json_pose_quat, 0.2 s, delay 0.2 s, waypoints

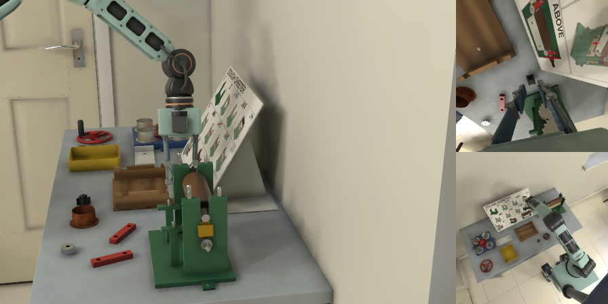R 599 6 77, -3 -26 -97, 99 -13 1, 32. Base. Camera 477 -1395 658, 15 93 -33, 99 -16 -1
{"arm": {"position": [0.599, 0.006, 0.077], "rotation": [0.089, 0.745, 0.654, -0.095], "gripper": 0.032}, "base": [0.000, 0.000, 0.000]}

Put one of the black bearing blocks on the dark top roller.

{"arm": {"position": [0.598, 0.003, 0.056], "rotation": [0.087, 0.744, 0.656, -0.089]}}
